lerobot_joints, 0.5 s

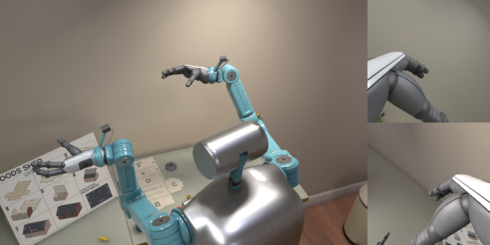R joints 72 24 -16 92 95 -65 75, 495 -79 1504, -28 96 6, 96 28 -4, 96, tips 15 -12 123, 21 106 124, 4 106 125. L joints 60 -5 4 133 108 88 -99, 390 444 1471, 83 56 1, 56 -83 3, 96, tips 15 12 123, 21 -106 124, 4 -106 125. Torso joints 422. Base. Camera -533 582 2300, 64 -43 -64, -55 -84 2
{"right_j1.pos": 71.9, "right_j2.pos": 24.4, "right_j3.pos": -15.7, "right_j4.pos": 92.5, "right_j5.pos": 95.0, "right_j6.pos": -65.5, "right_j7.pos": 75.1, "right_grip.pos": 100, "right_thumb_x.pos": 15.0, "right_thumb_y.pos": -12.0, "right_thumb_z.pos": 123.1, "right_index_x.pos": 21.2, "right_index_y.pos": 105.6, "right_index_z.pos": 124.3, "right_middle_x.pos": 4.0, "right_middle_y.pos": 106.3, "right_middle_z.pos": 125.3, "left_j1.pos": 59.5, "left_j2.pos": -4.7, "left_j3.pos": 3.7, "left_j4.pos": 133.3, "left_j5.pos": 107.5, "left_j6.pos": 87.7, "left_j7.pos": -99.1, "left_grip.pos": 100, "left_thumb_x.pos": 15.1, "left_thumb_y.pos": 11.9, "left_thumb_z.pos": 123.1, "left_index_x.pos": 21.2, "left_index_y.pos": -105.6, "left_index_z.pos": 124.3, "left_middle_x.pos": 4.0, "left_middle_y.pos": -106.1, "left_middle_z.pos": 125.3, "t1.pos": 421.6, "forward.pos": 0.0, "left.pos": 0.0, "turn_left.pos": 0.0}

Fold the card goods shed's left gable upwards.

{"right_j1.pos": 72.0, "right_j2.pos": 24.3, "right_j3.pos": -15.8, "right_j4.pos": 92.3, "right_j5.pos": 94.8, "right_j6.pos": -65.4, "right_j7.pos": 75.1, "right_grip.pos": 100, "right_thumb_x.pos": 15.0, "right_thumb_y.pos": -12.0, "right_thumb_z.pos": 123.1, "right_index_x.pos": 21.2, "right_index_y.pos": 105.6, "right_index_z.pos": 124.3, "right_middle_x.pos": 4.0, "right_middle_y.pos": 106.3, "right_middle_z.pos": 125.3, "left_j1.pos": 59.4, "left_j2.pos": -4.6, "left_j3.pos": 3.9, "left_j4.pos": 133.2, "left_j5.pos": 107.7, "left_j6.pos": 87.6, "left_j7.pos": -98.9, "left_grip.pos": 100, "left_thumb_x.pos": 15.1, "left_thumb_y.pos": 11.9, "left_thumb_z.pos": 123.1, "left_index_x.pos": 21.2, "left_index_y.pos": -105.6, "left_index_z.pos": 124.3, "left_middle_x.pos": 4.0, "left_middle_y.pos": -106.1, "left_middle_z.pos": 125.3, "t1.pos": 421.6, "forward.pos": 3.8, "left.pos": 6.9, "turn_left.pos": 0.3}
